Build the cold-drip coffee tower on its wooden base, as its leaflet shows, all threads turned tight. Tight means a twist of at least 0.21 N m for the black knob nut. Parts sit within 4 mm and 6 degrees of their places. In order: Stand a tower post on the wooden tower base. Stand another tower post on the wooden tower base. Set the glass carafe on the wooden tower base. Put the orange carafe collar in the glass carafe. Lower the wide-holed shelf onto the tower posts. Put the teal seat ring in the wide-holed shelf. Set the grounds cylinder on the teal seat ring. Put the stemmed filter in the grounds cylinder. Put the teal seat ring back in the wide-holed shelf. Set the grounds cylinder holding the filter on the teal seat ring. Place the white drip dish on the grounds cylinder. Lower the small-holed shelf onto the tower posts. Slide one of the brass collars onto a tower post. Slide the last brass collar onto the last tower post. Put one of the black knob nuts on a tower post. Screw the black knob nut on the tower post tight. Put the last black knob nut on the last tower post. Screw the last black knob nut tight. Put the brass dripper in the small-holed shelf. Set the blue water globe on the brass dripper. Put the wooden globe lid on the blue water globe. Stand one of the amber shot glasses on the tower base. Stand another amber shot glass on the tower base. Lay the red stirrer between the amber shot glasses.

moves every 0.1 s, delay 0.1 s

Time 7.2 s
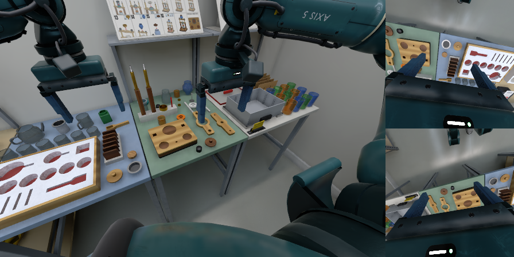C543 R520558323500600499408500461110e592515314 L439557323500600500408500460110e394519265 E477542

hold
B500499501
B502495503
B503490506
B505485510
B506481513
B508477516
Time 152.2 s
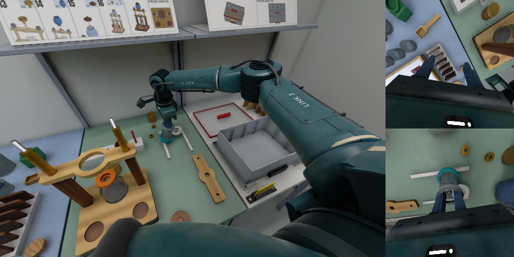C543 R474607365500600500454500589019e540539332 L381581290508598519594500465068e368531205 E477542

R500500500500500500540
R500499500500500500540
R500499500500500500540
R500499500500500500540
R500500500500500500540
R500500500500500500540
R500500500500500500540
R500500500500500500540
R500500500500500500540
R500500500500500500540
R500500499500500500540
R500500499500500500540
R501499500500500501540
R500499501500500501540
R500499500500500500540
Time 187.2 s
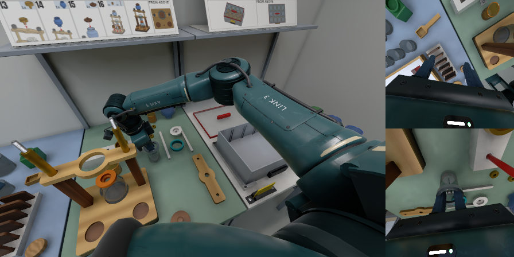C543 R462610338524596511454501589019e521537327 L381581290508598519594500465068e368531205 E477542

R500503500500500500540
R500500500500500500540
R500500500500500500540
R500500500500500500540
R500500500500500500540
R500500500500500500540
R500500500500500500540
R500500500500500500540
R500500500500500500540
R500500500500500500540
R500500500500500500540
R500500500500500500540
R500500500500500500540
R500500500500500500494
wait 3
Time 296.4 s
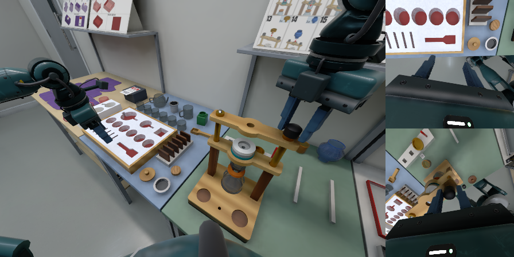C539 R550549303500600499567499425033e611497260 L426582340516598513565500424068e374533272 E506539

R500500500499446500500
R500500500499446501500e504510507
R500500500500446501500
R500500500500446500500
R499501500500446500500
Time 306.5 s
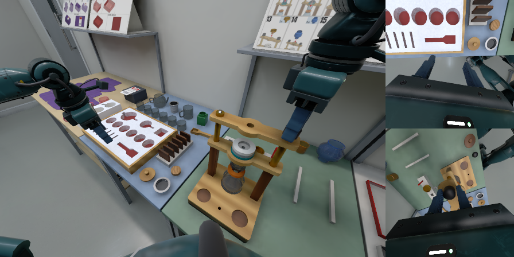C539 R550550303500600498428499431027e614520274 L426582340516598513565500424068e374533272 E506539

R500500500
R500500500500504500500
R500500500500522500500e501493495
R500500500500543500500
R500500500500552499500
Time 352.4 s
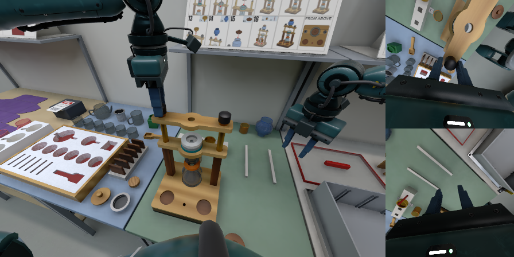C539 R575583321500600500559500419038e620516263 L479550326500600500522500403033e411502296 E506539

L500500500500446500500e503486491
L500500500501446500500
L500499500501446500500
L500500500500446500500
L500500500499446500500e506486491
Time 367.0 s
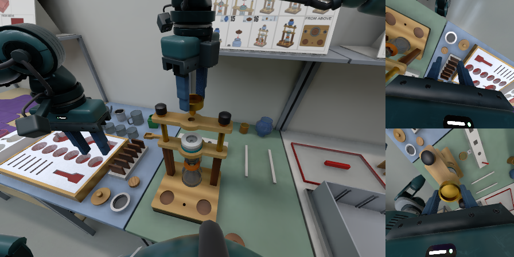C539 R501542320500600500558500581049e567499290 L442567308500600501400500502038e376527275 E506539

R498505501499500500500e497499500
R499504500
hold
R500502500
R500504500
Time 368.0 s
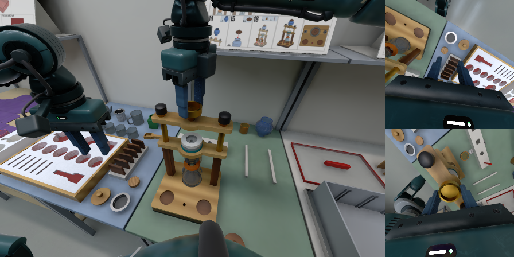C539 R500547320500600499558501581049e567500290 L442567308500600501400500502038e376527274 E506539

R500505500
R500505500
R500505500
R500505500
R500505500
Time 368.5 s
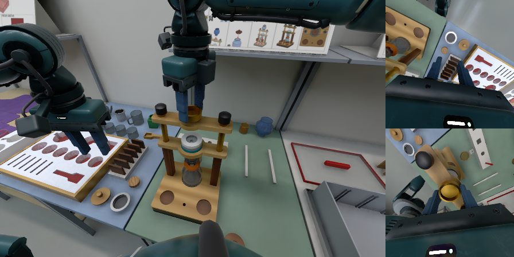C539 R500550320500600499558501581049e568501291 L442567308500600501400500502038e376527274 E506539

R500505500
R500505499
R500503499
R500500500
hold
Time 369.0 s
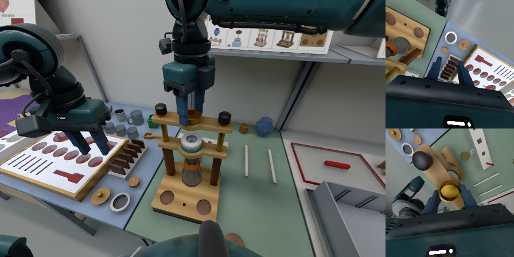C539 R500552320500600499558501581049e568501291 L442567308500600501400500502038e376527275 E506539

hold
hold
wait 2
R500500500500500500511
hold
hold
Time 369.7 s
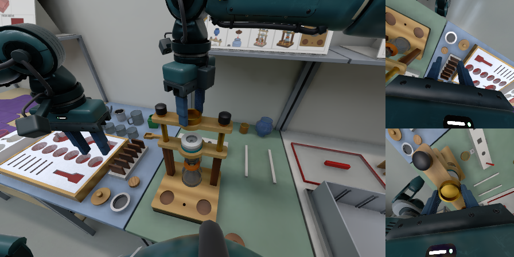C539 R500552320500600499558501581060e568502291 L442567308500600501400500502038e376527275 E506539

hold
hold
R500496500
R500489500
R502482501500501501500
R505479503501502502500
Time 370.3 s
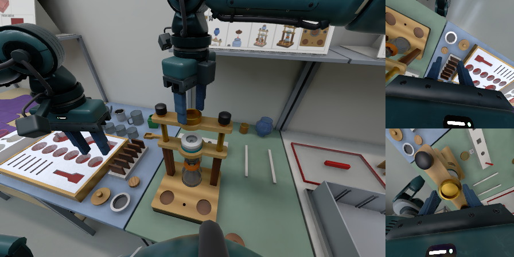C539 R500547320500600499559501581060e568500291 L442567308500600501400500502038e376527275 E506539

R515481511504504504500
R526486520506506507500
R535496526507507508500
R539508528507507509500
R537521528508507508500
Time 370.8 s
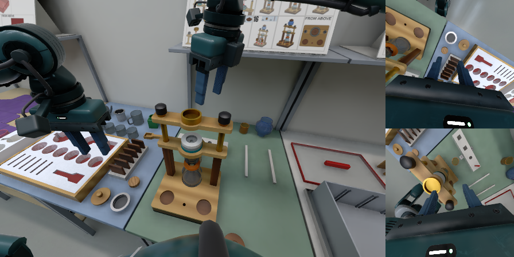C539 R514543331488599510567501574060e584502287 L442567308500600501400500502038e376527275 E506539

R534532526509508508536
R531539523508508508500
R529541522508507507500
R527543521508506506500e528523491
R526544519508505506500e525523491
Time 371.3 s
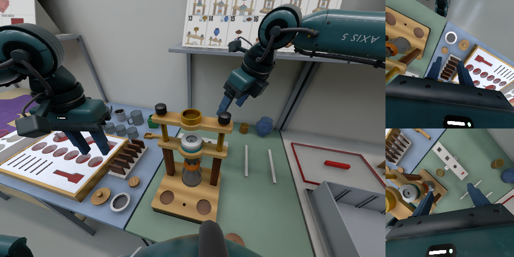C539 R531564343477593527577500564090e602515283 L442567308500600501400500502038e376527274 E506539

R527544520507505505500e522525492
R528542521506506505500e519526493
R531539524506505504500e516524493
R534535526506504504500
R537529529506504503500
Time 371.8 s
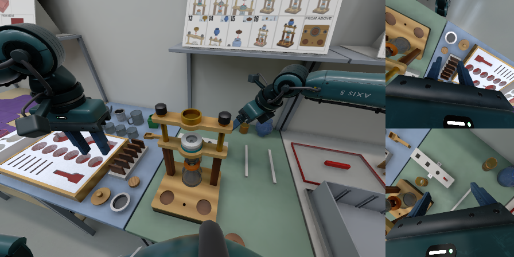C539 R547585356472587540582500557096e612528279 L442567308500600501400500502038e376527275 E506539

R540523531505504503500
R542515533504503503500
R543507535504503502500
R543502536504503501500
R543499536503502501500
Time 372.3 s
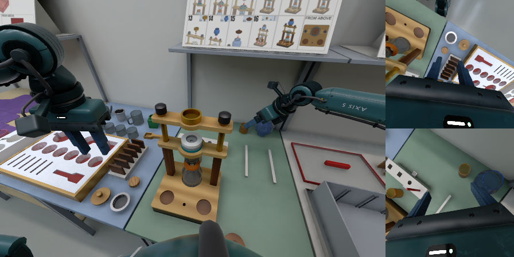C539 R569593374471583548585500552096e614537279 L442567308500600501400500502038e376527274 E506539

R542499534502502501500
R539500531
R530503523
R519505515500501500500
R509505508
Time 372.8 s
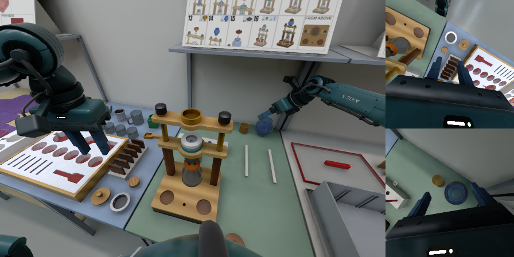C539 R587594388470581550586501551096e607543286 L442567308499600501400499502038e376527274 E506539

R503503503
hold
hold
hold
R500506500
R499513500
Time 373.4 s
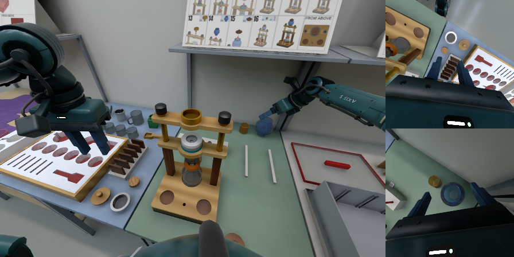C539 R588595388471581550587500550096e607544286 L442567308500600501400500502038e376527275 E506539

R499523500500500501500
R500529500
R500531500
R500528500
R500521500
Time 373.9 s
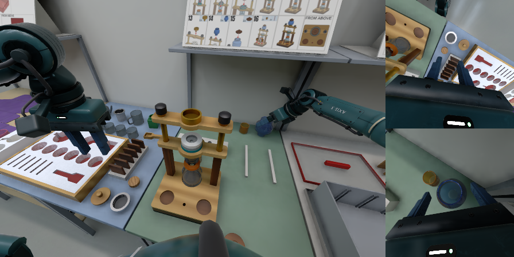C539 R588609388470581550587501550096e605551287 L442567308500600501400499502038e376527274 E506539

R500513500
R500505500
hold
hold
R500500500500500500476
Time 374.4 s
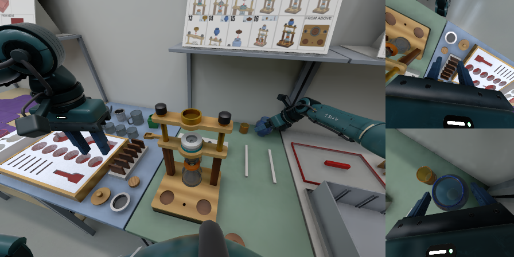C539 R588613388470581550587501550096e604553287 L442567308500600501400500502038e376527275 E506539

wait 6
R500500500500500500490
hold
hold
hold
hold
R500494500
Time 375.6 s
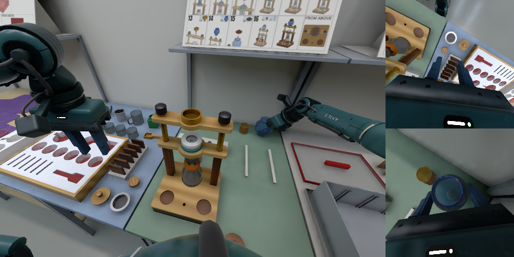C539 R588613388470581551587501550079e604553287 L442567308500600501400499502038e376527275 E506539

R498486499
R492475493
R484468486500499500500e517474488
R475468477e521472483
R467472470500498500500
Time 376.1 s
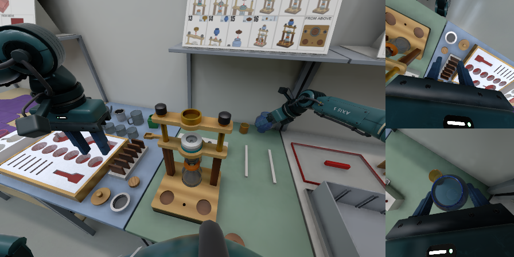C539 R581600383470581550586500551079e611544282 L442567308500600501400499502038e376527275 E506539

R462477466500498500500
R461479465500498500500
R460481465500497501500
R459481466
R459478468499498500500
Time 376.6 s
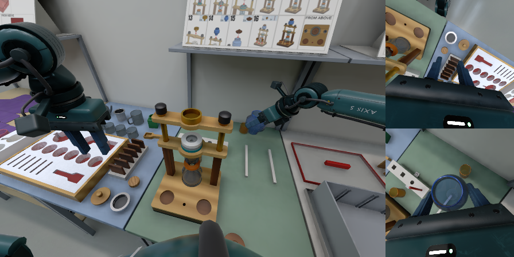C539 R560589364468581550585500553079e617534274 L442567308500600501400500502038e376527275 E506539

R460474470499497500500
R461470473500497500500e495480501
R462467476500498500500
R463463480500498500500
R464460484500497500500
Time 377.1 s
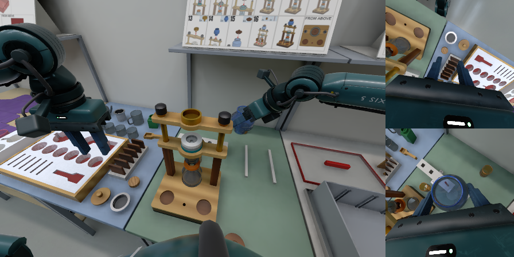C539 R540573350467581549582500557079e614524275 L442567308499600501400499502038e376527275 E506539

R467456488500497500500
R468454491500497500500e481475508
R469453492e480474507
R470454492500498500500e479475506
R470455489500497501500e479477505
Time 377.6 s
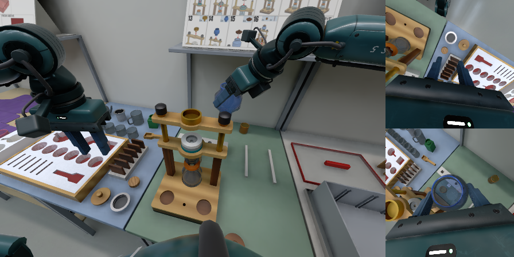C539 R521546344465581547579499561079e604511279 L442567308499600501400499502038e376527275 E506539

R469457485500497501500e479477503
R468461479500497500500
R467466473500497500500
R469475466500497500500
R473485462500497500500
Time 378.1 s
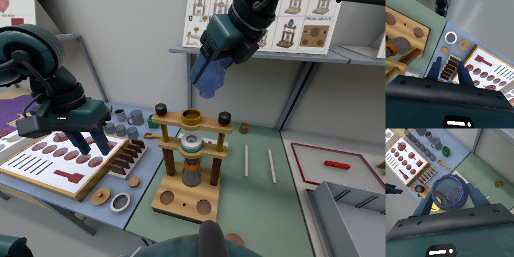C539 R504529330462581545576499565079e594499279 L442567308499600501400499502038e376527274 E506539

R480495467
R486503476499498500500
R492507487
R496509495500499501500
R499507499
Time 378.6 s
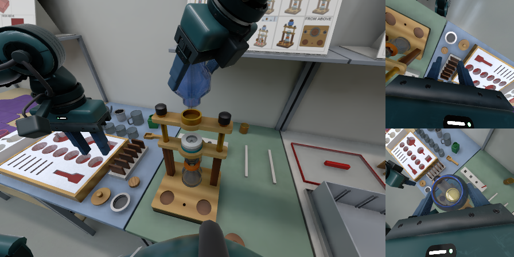C539 R499530321461581544574500567079e592497279 L442567308500600501400500502038e376527274 E506539

R501503501
hold
R500500500
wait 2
R500501500
R500504500
R500506500
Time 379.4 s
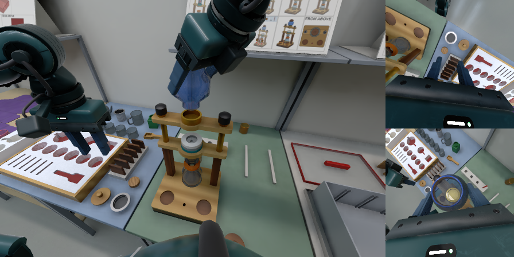C539 R499532321461581544574500567079e592497279 L442567308500600501400500502038e376527274 E506539

R500505500
R501505500499500500500
R501506500e500499498
R500506500e499498498
R500503499e499499500
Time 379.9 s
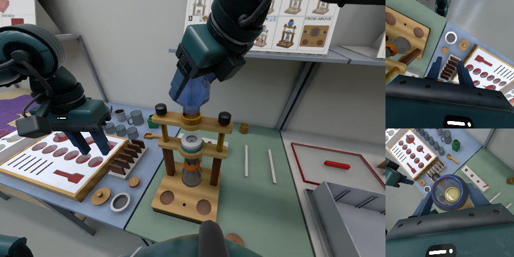C539 R499535321461581543574500567079e592497279 L442567308500600501400500502038e376527274 E506539

R500502499e500500501
R500503500e500501501
R500504500
R500504500
R501504500
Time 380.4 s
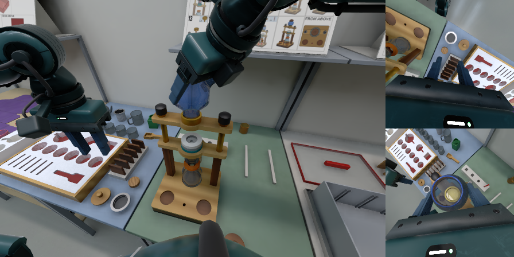C539 R499537321461581543574500567079e592498279 L442567308500600501400499502038e376527274 E506539

R501505500
R500505500
R500505500
R500505499
hold
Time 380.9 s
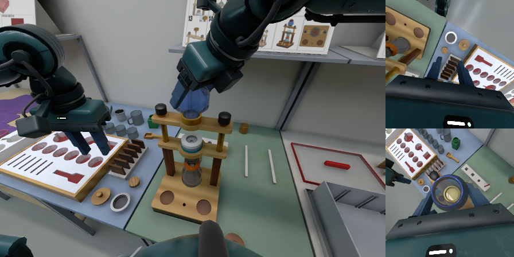C539 R499540321461581543574500567079e593499280 L442567308500600501400500502038e376527274 E506539

hold
hold
R500502500499500499511
hold
hold
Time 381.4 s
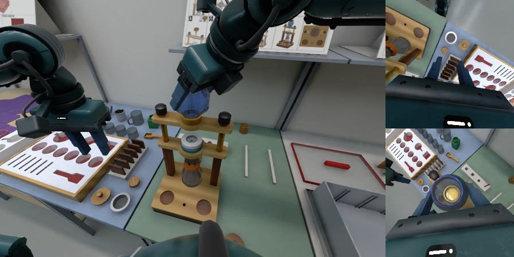C539 R499540321461582543574500567090e593499280 L442567308500600501400500502038e376527274 E506539

hold
R500496500 L502499500500499500494
R500490500 L505497499499498500500
R500482500 L514500497498495500500
R500475500 L525507495497491500500
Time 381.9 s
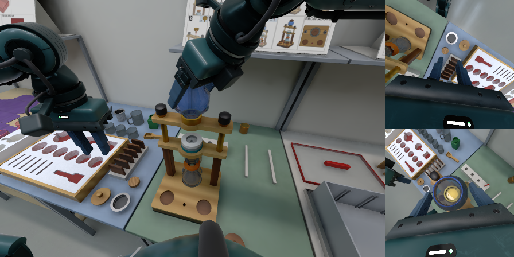C539 R499535321461582543574500567090e592498279 L446567307500600499400500496032e378526277 E506539

R500470501 L534514493496487500500
R500470501 L540520491495485499500
R505475500 L543523489494484498500e527492529
R516483500 L545523488494483498500
R530490500499501499500 L545521484495483498500
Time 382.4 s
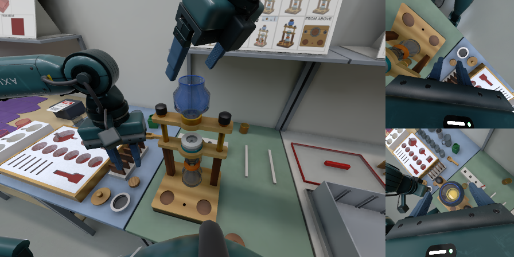C539 R502522321461582543574500567090e593495277 L466577302502600490404499471032e391522292 E506539

R543496499497501498500 L544519479495483497500
R550499499497500497500e532511482 L543516475495483497500
R553501498497500497500 L543512473495483497500
R554503497497500497500 L545508473495483496500e536493518
R554505497497500497500 L547506475495483496500e539493517
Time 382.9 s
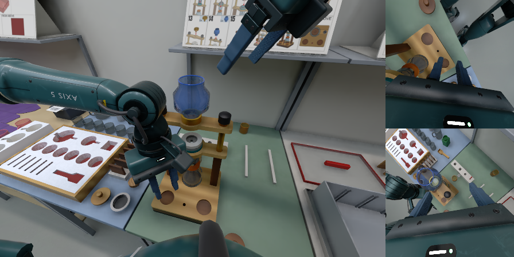C539 R528522320465585539574500567090e609502267 L489585289511598483418499443032e409520305 E506539

R553507496497500496500 L549505478496483496500
R553510495496500496500 L550504480496483495500
R551515496496500496500 L549507481496483495500
R549521499496501496500 L548513482496483495500
R545528504497501496500 L544522484497483494500
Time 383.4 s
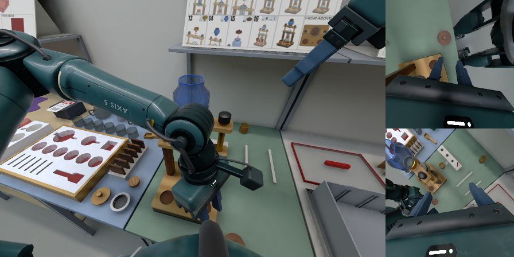C539 R556529318470590533574500567090e622513257 L516589278523595481440499420032e433519312 E506539

R539533509497500497500e513518487 L537532487497483494500e538508505
R530539510496500497500 L527538492498484495500
R522545509496500496500 L517539496499486495500
R515550506496500496500 L509533498499489495500
R510552504497500496500 L503522500499492496500
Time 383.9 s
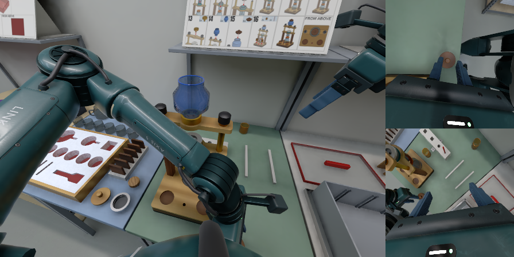C539 R571551322476593526574500567090e628524252 L528608274536592485463500407032e448527314 E506539

R508553502497500496500 L501512501499495498500
R506553501496500496500e503512500 L500505501
R505553500496500497500e501510502 L500502500
R504553500496500497500
R503551499496500496500
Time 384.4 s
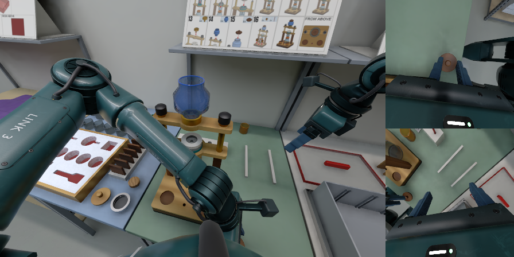C539 R574583323483597519574500567090e629531253 L529612274538591486467500405032e448530315 E506539

R501547499496500496500
R501537499497500497500
R501525499
R501513499500500499500
R500505500
